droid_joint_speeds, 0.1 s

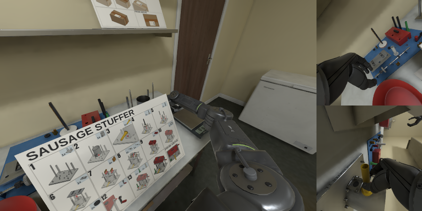R joints 61 57 -63 56 130 -55 -134, 644 -398 95, 72 3 -69, -5 100 0, 7, tips 13 26 105, 13 53 105, 5 38 53, -9 36 47, -18 35 43. L joints 128 68 -109 119 82 -75 52, 492 268 309, 0 0 -100, -100 0 0, 24, tips 13 -21 104, 18 -57 105, 3 -58 105, -10 -58 102, -23 -60 92. Torso joints 694. Base. Head -37 35. Camera 125 -54 581, 65 -49 -58, -60 -80 0

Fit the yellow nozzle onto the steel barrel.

[0.01, -0.04, 0.01, -0.08, 0.00, -0.04, -0.03, 1.00, 0.000, 0.000, 0.000, 0.000, 0.000, 0.000, 0.000, 0.000, 0.000, 0.000, 0.000, 0.000, 0.000, 0.000, 0.000, 0.00, -0.01, 0.00, -0.01, 0.00, 0.00, 0.00, 0.71, 0.000, 0.000, 0.000, 0.000, 0.000, 0.000, 0.000, 0.000, 0.000, 0.000, 0.000, 0.000, 0.000, 0.000, 0.000, 0.000, 0.000, 0.000, 0.00, 0.00, 0.00]
